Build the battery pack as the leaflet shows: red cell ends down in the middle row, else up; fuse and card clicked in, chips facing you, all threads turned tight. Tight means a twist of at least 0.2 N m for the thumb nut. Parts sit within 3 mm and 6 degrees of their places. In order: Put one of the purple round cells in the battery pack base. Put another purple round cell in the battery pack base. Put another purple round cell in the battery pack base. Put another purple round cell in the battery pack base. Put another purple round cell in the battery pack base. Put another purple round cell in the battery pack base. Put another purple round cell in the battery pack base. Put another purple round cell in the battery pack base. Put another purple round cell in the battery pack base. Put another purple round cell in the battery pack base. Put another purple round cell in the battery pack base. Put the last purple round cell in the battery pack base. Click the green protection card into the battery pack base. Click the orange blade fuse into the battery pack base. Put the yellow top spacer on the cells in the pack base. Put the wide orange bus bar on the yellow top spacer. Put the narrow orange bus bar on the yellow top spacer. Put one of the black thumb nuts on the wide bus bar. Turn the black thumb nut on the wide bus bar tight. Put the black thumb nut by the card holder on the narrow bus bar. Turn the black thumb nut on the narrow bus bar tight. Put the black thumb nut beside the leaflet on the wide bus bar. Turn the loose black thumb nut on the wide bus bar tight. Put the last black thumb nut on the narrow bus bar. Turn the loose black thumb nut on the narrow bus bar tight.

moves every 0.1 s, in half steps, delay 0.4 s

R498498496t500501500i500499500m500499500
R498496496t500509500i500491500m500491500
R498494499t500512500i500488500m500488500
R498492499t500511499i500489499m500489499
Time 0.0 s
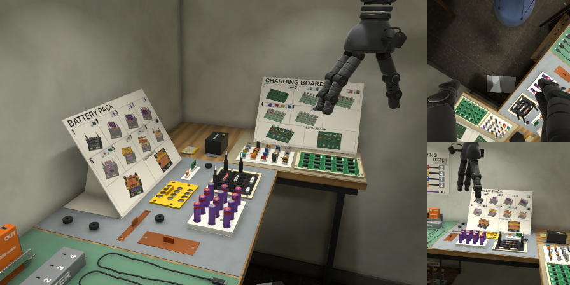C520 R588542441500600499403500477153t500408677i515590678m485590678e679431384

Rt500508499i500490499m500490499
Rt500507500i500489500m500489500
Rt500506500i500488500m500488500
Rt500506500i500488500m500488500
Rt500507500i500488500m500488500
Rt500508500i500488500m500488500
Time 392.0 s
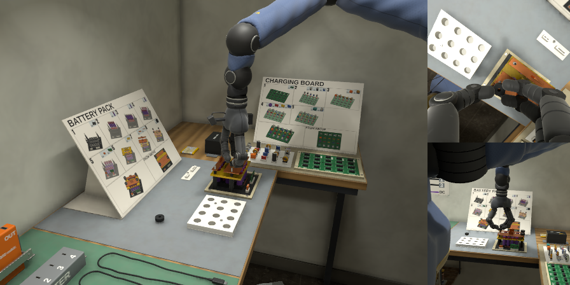C520 R520601486500600500476500597012t500481659i515515660m485515660e596471548

R503500497
R501502498
R501504498
R501496498
R501496496t500506497i500497499m500497499
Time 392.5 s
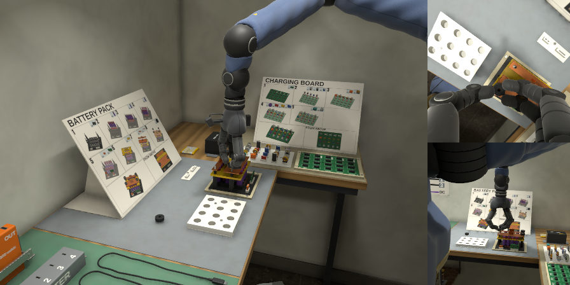C520 R518602486500600500476500597012t500481659i515515660m485515660e595471548

hold
hold
hold
R501498498
hold
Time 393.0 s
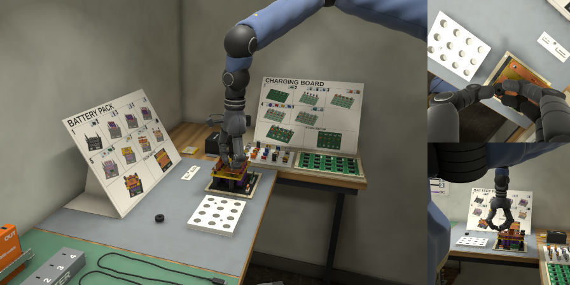C520 R519602486500600500476500597012t500482659i515515660m485516660e595471548

R500498497
hold
R500498497
R498500499
hold
R501498498
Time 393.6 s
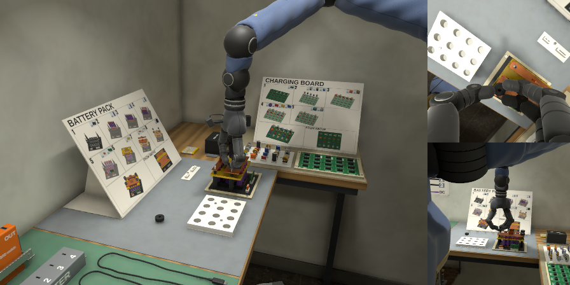C520 R519602486500600500476500597012t500482659i515516660m485516660e595471548

hold
R501500498t500505497i500496498
R503500497
R503498497m500496499
hold
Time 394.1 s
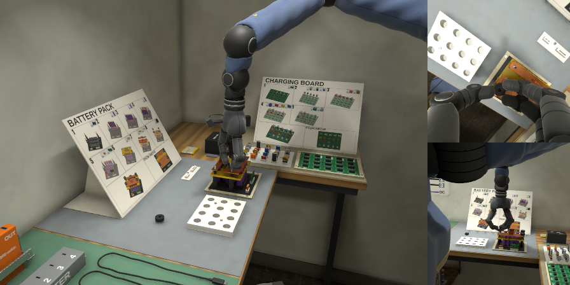C520 R519602486500600500476500597012t500482659i515516661m485516660e595471548

R501498496
hold
hold
R499500494
hold
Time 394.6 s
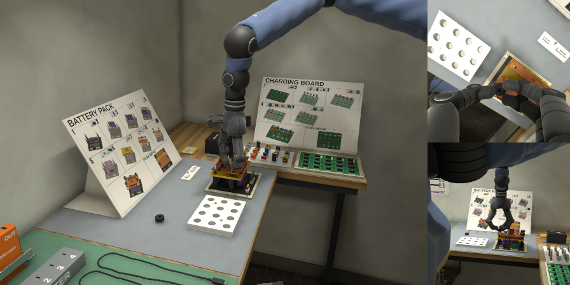C520 R519603486500600500476500597012t500482658i515516661m485516660e595472548

hold
R500498497
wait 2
R500500497
R500504497
R500506497
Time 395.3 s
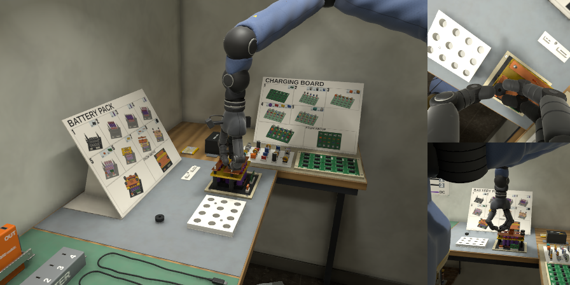C520 R519603486500600500476500597012t500482658i515516661m485516660e595472548

R500506497
R500506497
R500496497
hold
hold
hold
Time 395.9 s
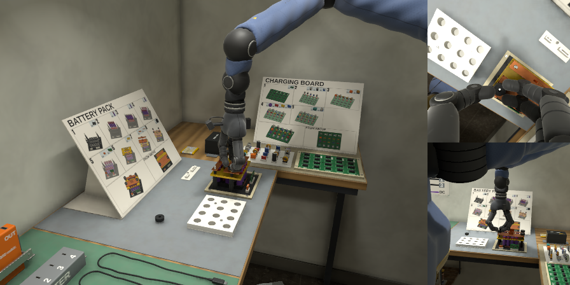C520 R519605486500600500476500597012t500482658i515516660m485516661e595473548

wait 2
R500496497500516500500i500495497m500495497
R501496498500534500500m500494497
R500496500499556502500
R500496500499576502500e505518507
R500496500500588500500
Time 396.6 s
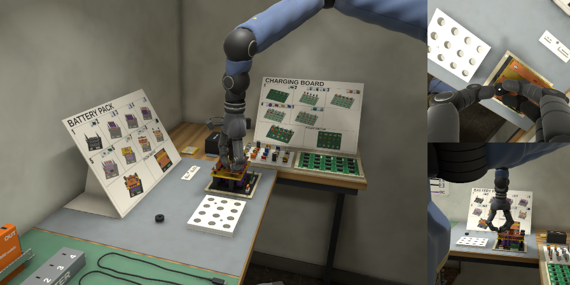C520 R519605486500600500481500598012t500482658i515516660m485516661e595473548

R500496497498594499500e502514504
R500498497500596500500
R501496498500598500500
R501496498500598500500e505516507
R501498498499596502500
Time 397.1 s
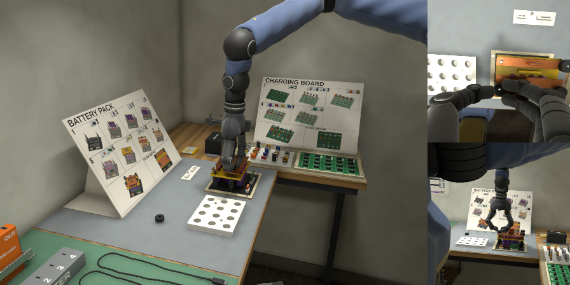C520 R519605486500600500539500592012t500482658i515515660m485516661e595476549

R501498498500596500500
R501496498500594500500e502518507
R501496498500594500500
R501498498500596500500e503514505
R501498498497598500500
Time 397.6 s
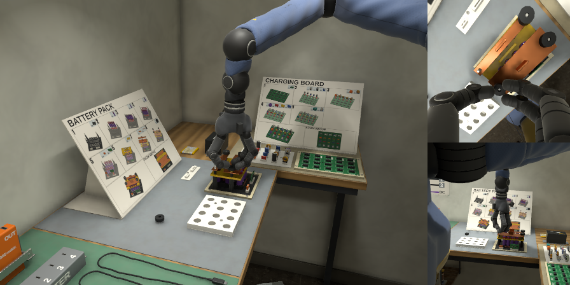C520 R518605487500600500598500517012t500482658i515515660m485516661e597481551

R501496498497596500500e505516504
R501496498500596500500
R503498497500596500500e500514503
R503498497500598500500
R501498498498598499500e505512504
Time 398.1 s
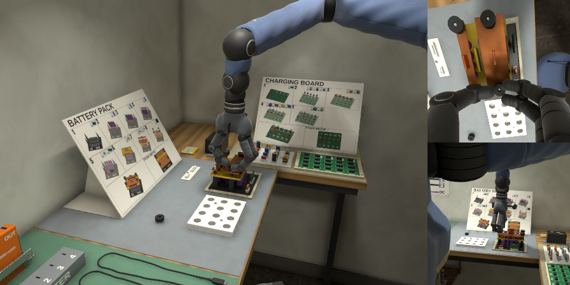C520 R519605487500600500576500435012t500482658i515515660m485516661e597484552

R501496498497596500500
R503496497500596500500
R500498497500596500500e500512503
R500498497500596500500
R500496497499596502500
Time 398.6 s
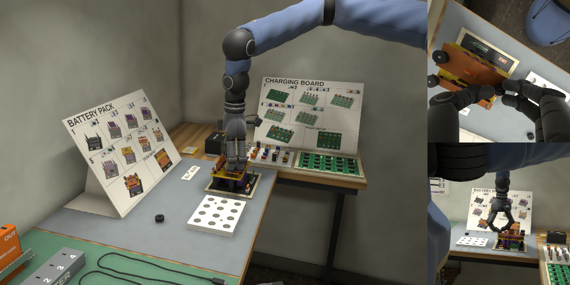C520 R519605487500600500497500400012t500482658i515515660m485516661e598487553

R500498497499596502500e505514504
R500498497500596500500
R500496497498596499500
R500498497497596500500e506516505
R500498497499596502500
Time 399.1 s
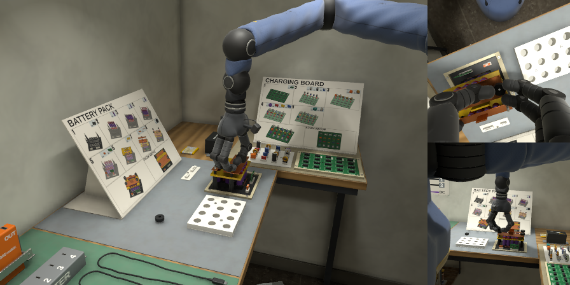C520 R519605487500600500420500440012t500482658i515515660m485516661e598490554

R500498497500588500500e500490500
R500498497500578500500t500505498i500496498m500494496e496456492
R500496497500556500500e498448490
hold
R501496498500506500500
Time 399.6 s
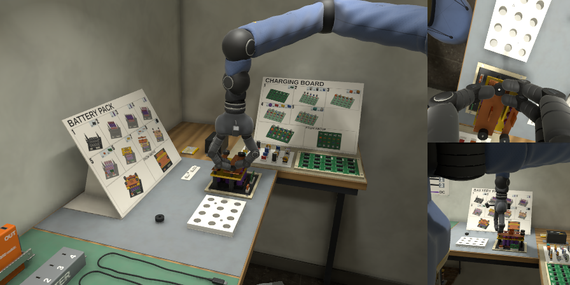C520 R519605486500600500402500522012t500481658i515515660m485516661e598491554

hold
Ri500497499
R501498498502494501500t500503499i500499500m500497499
R500498497502486501500t500499500i500501500m500501500
R500498497500472500500t500498500i500502500m500502500
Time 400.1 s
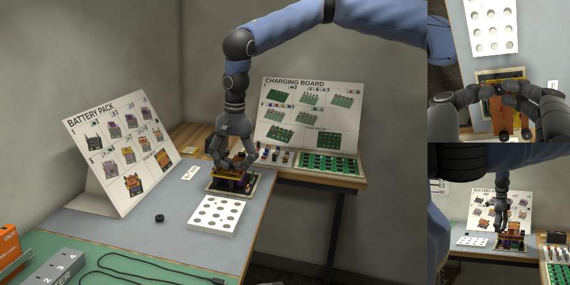C520 R519605486500600500411500546012t500481659i515515660m485515660e597485552

R501496498500454500500t500497500i500503500m500504500
R503496497500434500500t500497500i500504500e501490498
R503494497502414501500t500499500m500503500
R501494498503404500500
R503496500503402500500i500501500e498488496
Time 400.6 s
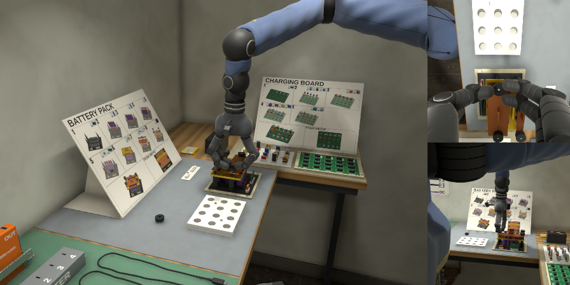C520 R519605487500600500404500527015t500479659i515516660m485517660e597484552

R501498498501404498500i500501500
R500496497500402500500
R500496497500402500500e500488497
R500496500503402500500
R500496497503404500500
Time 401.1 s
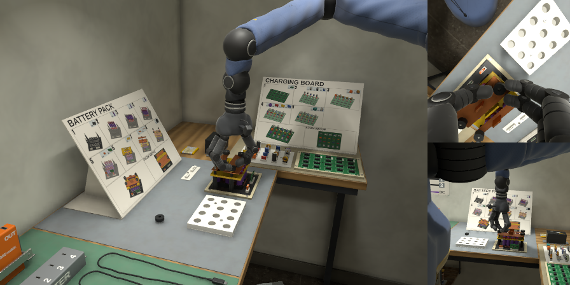C520 R519604487500600500416500445019t500478659i515520660m485520660e597480551

R500498497501402498500e497490497
R501496498500404500500
R500496497500404500500e498486496
R501498498501402498500
R500496497503402500500e495486493
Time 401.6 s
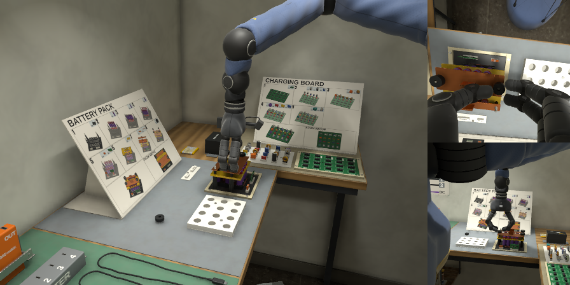C520 R519604487500600501492501400020t500478659i515520660m485520660e596477550

R500496497502402501500
R500496497500402500500e498484493
R501498496501404498500
R501498496503402500500
R501496496501404498500e497486495
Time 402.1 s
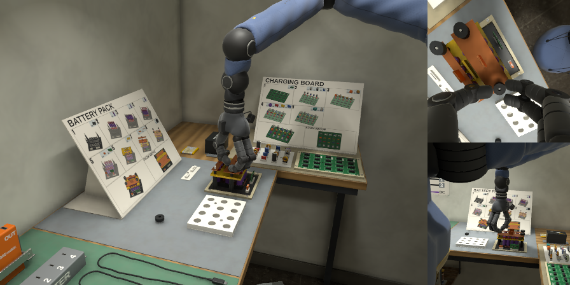C520 R518604487500600501574501432020t500478659i515520660m485520660e595473548

R501496496501402498500
R501496496500402500500e495488493
R501498496500402500500
R503498497501404498500e495486493
R503498497501402498500
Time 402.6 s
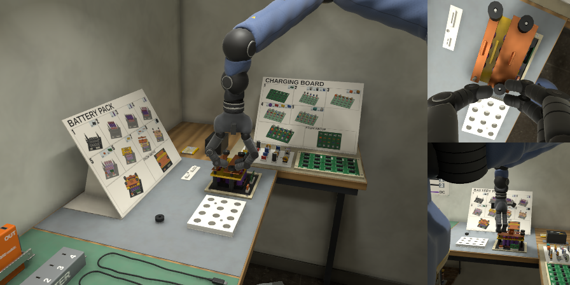C520 R518604486500600501599499515020t500478659i515520660m485520660e593468545

R503496497501402498500e496484492
R503496497500402500500e496480489
R501496496500404500500
R503498497501402498500
R504500498501402498500
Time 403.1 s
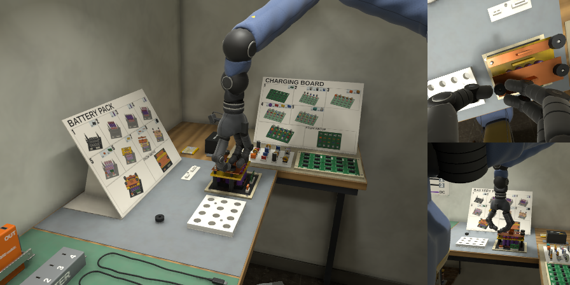C520 R518605486501600501549498587020t500478659i515520660m485520660e592463543

R503500497501410498500e502514507
R503500497501426498500e511546525
R503500500500452500500e511550525
hold
hold
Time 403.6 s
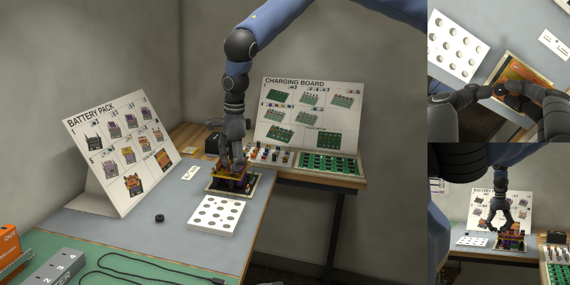C520 R519605486500600502470499596020t500478659i515520660m485520660e591459541

hold
R501496496500508500500t500505500i500495500m500494500e502518507
R501498498500518500500e507530514
R501498498500536500500t500505500i500495500m500499499e507540516
R500498497500554500500t500499500i500495500m500501499
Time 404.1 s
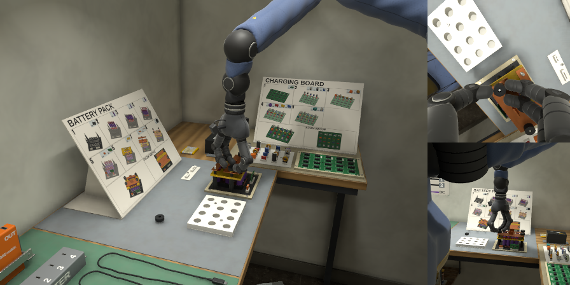C520 R519605486500600502445499583020t500478659i515520660m485520660e592466544

R500498497502576501500t500500499i500499499m500497499
R500498497500590503500t500502498i500498498m500495498
R500498497499596502500t500505498i500498498m500494498e504522508
R501498498499598502500t500504498i500497498m500493497
R500498497500598503500t500505498i500496498e502514504
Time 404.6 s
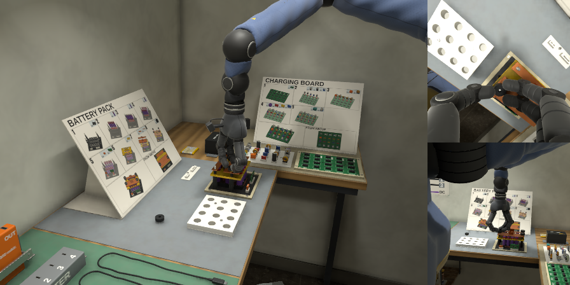C520 R519605486501600502482498598013t500481659i515515661m485518660e593472547

R500498497502596501500
R500498497502598501500e501516506
R500498497499596502500e502502501
R501498498500592503500
R501498498500592503500
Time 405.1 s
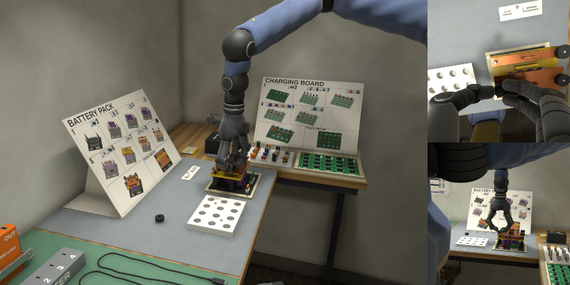C520 R518605486500600502566498575012t500482658i515515660m485518661e594476549

R500498497499592502500e503516505
R500498497499596502500
R501498496502596501500
R501498496502598501500e501520506
R500498497500598503500
